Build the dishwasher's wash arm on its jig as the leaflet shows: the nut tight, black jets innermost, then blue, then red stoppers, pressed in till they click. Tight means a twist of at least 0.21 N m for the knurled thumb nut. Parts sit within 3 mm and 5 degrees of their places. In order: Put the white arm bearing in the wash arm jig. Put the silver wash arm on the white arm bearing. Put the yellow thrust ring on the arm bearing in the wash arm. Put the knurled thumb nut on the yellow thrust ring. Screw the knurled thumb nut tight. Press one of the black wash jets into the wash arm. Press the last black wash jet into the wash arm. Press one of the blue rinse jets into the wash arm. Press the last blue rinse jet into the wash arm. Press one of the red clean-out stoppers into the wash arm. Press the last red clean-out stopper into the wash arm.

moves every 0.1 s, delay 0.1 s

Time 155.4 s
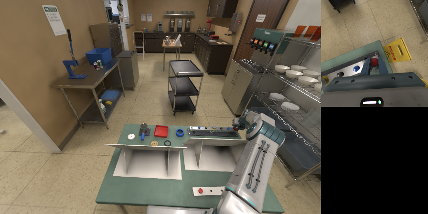C538 R651686416514591538594500465021e598598326

R500498500
hold
hold
R500499500
R500499500500500500514
R500499500500500500513
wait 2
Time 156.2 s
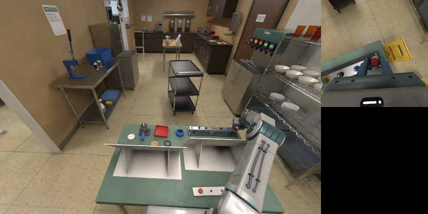C538 R651686416514591538594500465034e597598326

R500499499
R499492499
R498482497499499500500
R492468491498494499500
R485459482496490499500
R478454475495486498500
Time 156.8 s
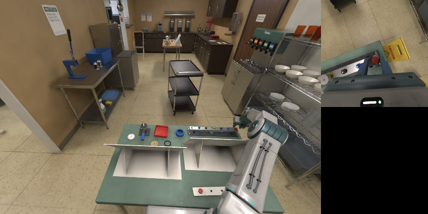C538 R649680414513592537595499468034e597592324

R474455470494483498500
R472457468494481498500
R471459465494481499500
R470461464494481500500
R469463464494480500500
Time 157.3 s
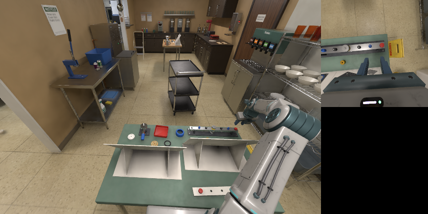C538 R637658400507595531600494496034e593567312

R469465463494479500500
R468466461495479500500
R468467460495480500500
R467468459495480500500
R467471458496480501500
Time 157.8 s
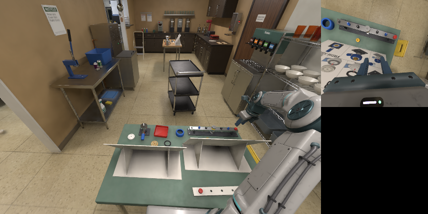C538 R621640381498597524595495530034e585549295

R466474456496480502500
R466478454496481502500
R464482454497481502500
R463488453497480502500
R463494452497480503500
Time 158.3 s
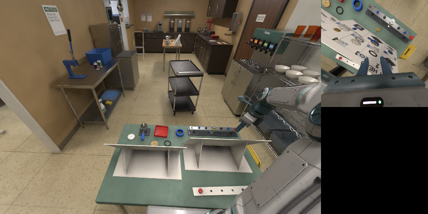C538 R604628360489598516580499560034e572535279

R464503454498480503500
R464510456498480504500
R465518460498479504500
R468524465499480504500
R471529470500480505500
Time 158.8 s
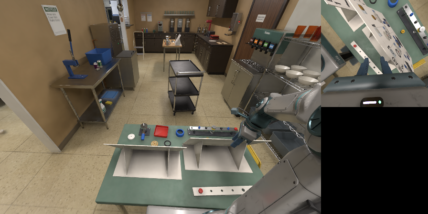C538 R585630338481598507555505584034e556528269

R473531473500480505500
R474534476500480505500e515504500
R475536478500480505500e523506501
R476538480501481505500e531509504
R477539482501481505500
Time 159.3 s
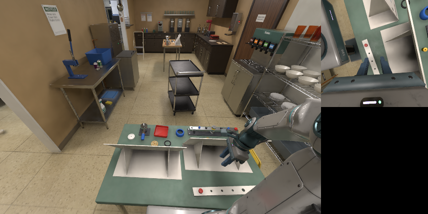C538 R571646325471596499522507597034e559529268

R477541484502481506500
R477544484502481506500
R478547485503481507500
R478549486503482506500
R481549489503485506500
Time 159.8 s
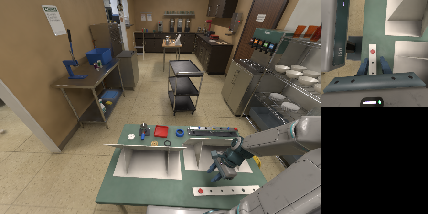C538 R559668316463592491488505599034e581539275

R484546491502489504500
R489536494501493502500
R494524497501496501500
R498514499
R500508499
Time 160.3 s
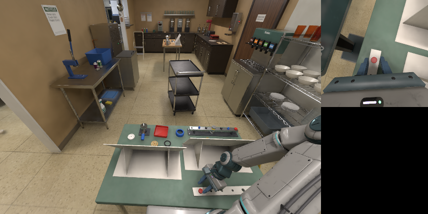C538 R551688312458590487470500595034e596555290

R500504500
R500502500
hold
R501501500
hold
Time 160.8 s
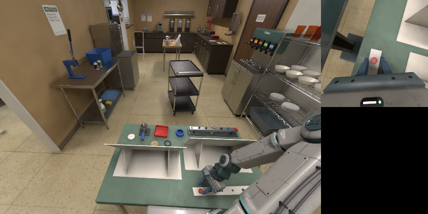C538 R551691312458590487470500595034e597557292

hold
hold
R500501499500498500500
R500504499500496500500
R500508498500493500500
R500512498500493500500
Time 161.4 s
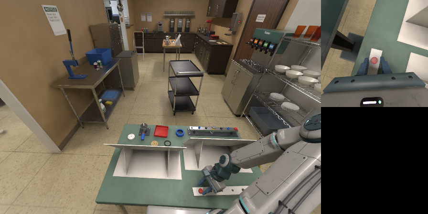C538 R552692312459590486467500595034e597558293

R500511498500495500500
R500509499
hold
R500502500
hold
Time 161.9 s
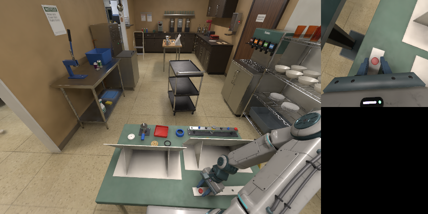C538 R552696311459590483461500592034e598562298

R500500500500500500466
hold
hold
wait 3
R500491501
R500480502
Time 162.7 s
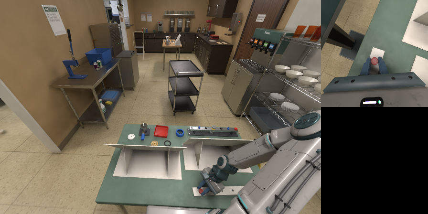C538 R552696311460590483461500592021e598562298

R501465504500501499500
R502453506499502499500
R503445510499504498500
R503443512499506498500
R503443514499509497500e455462464
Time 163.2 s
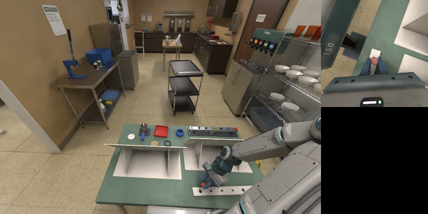C538 R553678314461591484463501593021e590547284

R504443516499512497500e447465469
R504444520499515496500e442469474
R504446522499517495500e442475480
R505451524499518495500e446482487
R505456525499519495500
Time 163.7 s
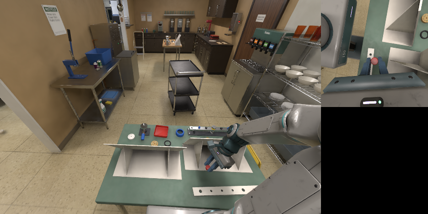C538 R555650323466593491485504599021e563530270

R505462527499520495500
R505466528499521495500
R504470530500521496500
R504474532501520496500
R503478535501520497500
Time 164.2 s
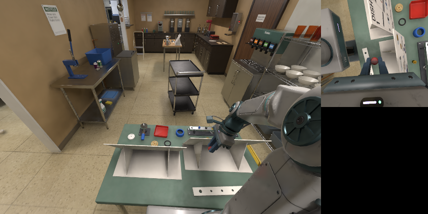C538 R558631336473596500520505598021e545526268

R503481539502520497500
R502486544502520497500
R501491548502520498500
R500498553502521498500
R501504557503521499500
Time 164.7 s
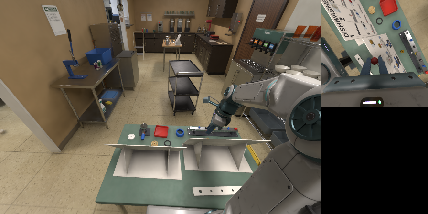C538 R559622356480597510552502585021e553528273

R499512558503520499500
R499518557504520499500
R499525555504520499500e515521543
R500529552504520500500
R501532547505520501500
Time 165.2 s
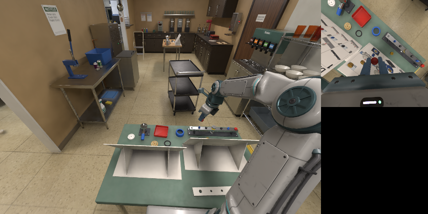C538 R560629385488597520578497562021e566537292

R502534542505520501500
R502535537505521501500
R503536533505521501500
R504537530506520502500
R504538527506520502500
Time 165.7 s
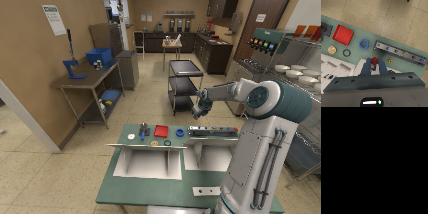C538 R561646406495595530595495531021e565547311

R504541524506520503500
R504543522506519503500
R505545519506518503500
R504545516506516503500
R503537510504511502500
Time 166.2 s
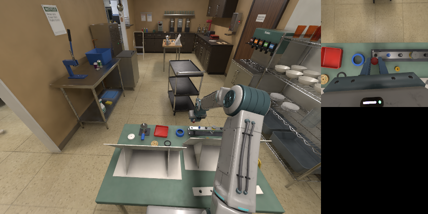C538 R563667418503591540600498498021e559558326

R502526504502506501500
R502514500
R501509499
R501505500
hold
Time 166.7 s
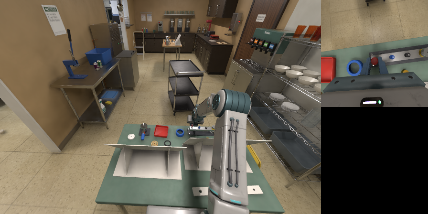C538 R564679421505590543599500487021e556565333

R500500500
hold
R500501500
hold
hold
hold
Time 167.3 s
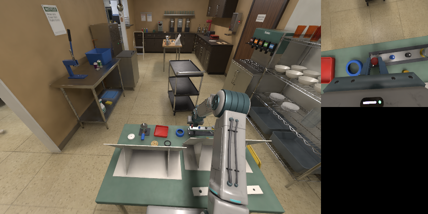C538 R564680421505590543599500487021e556565333

R501505501
R502511502
R502514501
R501513500
R500511499
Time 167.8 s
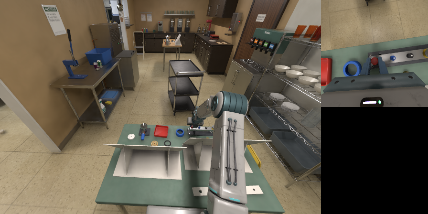C538 R564684421505590543599500487021e556568335

R500511499
R500508499500500500500
hold
hold
R501503499
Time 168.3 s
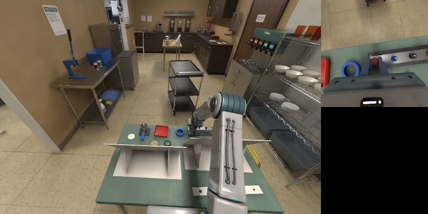C538 R564686422505589545599500488021e556569336

R501501499
R501500499
R500498499
hold
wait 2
R500499499500500500515
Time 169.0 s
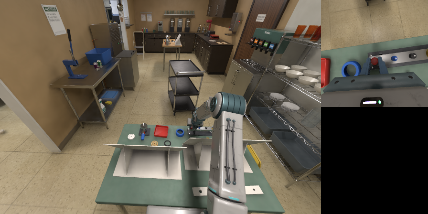C538 R564686422505590544599500488021e556569336

R501499499500500500513
hold
hold
R499500500
R499494500
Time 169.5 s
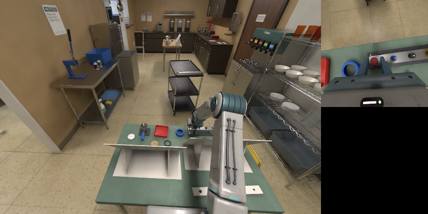C538 R564686421505590544599500488034e556569336

R500486499500500500507
R500473496
R499463491500500500522
R497457483
R496459476499500500513
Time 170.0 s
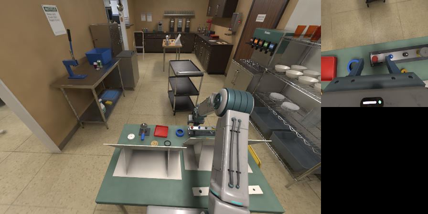C538 R564674419505590544599500488064e556562331

R496466476
R496474480500500500503
R498484487
R499491493
R500496497
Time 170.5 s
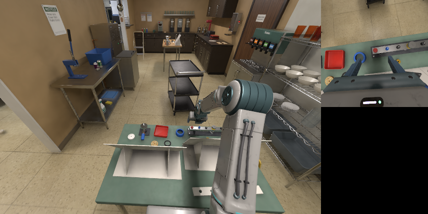C538 R562660410505590544599500487080e554549319

hold
hold
hold
hold
hold
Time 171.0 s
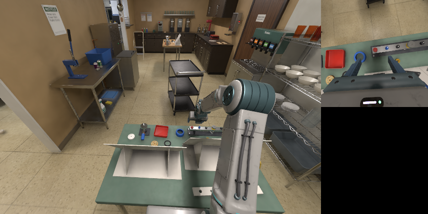C538 R562660409505590544599500487080e554549318

hold
hold
hold
hold
hold
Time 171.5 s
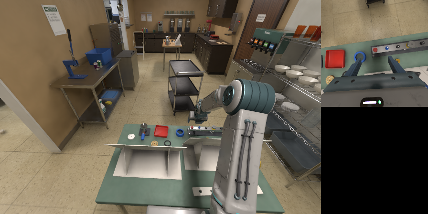C538 R562660409505590544599500487080e554549318

done
